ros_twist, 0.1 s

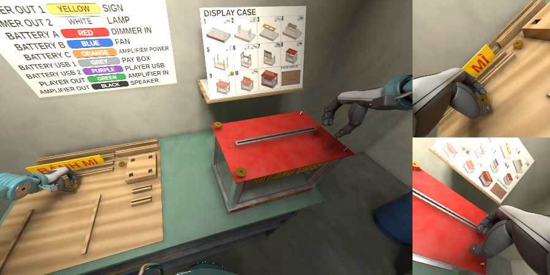R 439 -360 371, 0 0 -100, 100 0 0, 36, tips 15 21 124, 21 72 125, 4 72 126. L 430 582 46, 0 0 -100, -97 -25 0, 22, tips 15 -27 124, 21 -65 125, 4 -65 125. Base. Head 0 45. Camera 121 0 644, 71 0 -70, 0 -100 0

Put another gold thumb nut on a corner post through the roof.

right_twist: {linear: {x: 0.000, y: 0.000, z: 0.000}, angular: {x: 0.00, y: 0.00, z: 0.00}}
right_gripper: {position: 0.036}
right_thumb: {thumb_x: 0.000, thumb_y: 0.000, thumb_z: 0.000}
right_index: {index_x: 0.000, index_y: 0.000, index_z: 0.000}
right_middle: {middle_x: 0.000, middle_y: 0.000, middle_z: 0.000}
left_twist: {linear: {x: 0.031, y: -0.141, z: 0.143}, angular: {x: -0.06, y: 0.18, z: -0.17}}
left_gripper: {position: 0.008}
left_thumb: {thumb_x: 0.000, thumb_y: 0.000, thumb_z: 0.000}
left_index: {index_x: 0.000, index_y: 0.000, index_z: 0.000}
left_middle: {middle_x: 0.000, middle_y: 0.000, middle_z: 0.000}
cmd_vel: {linear: {x: 0.000, y: 0.000}, angular: {z: 0.00}}
head: {pan: 0.00, tilt: 0.00}
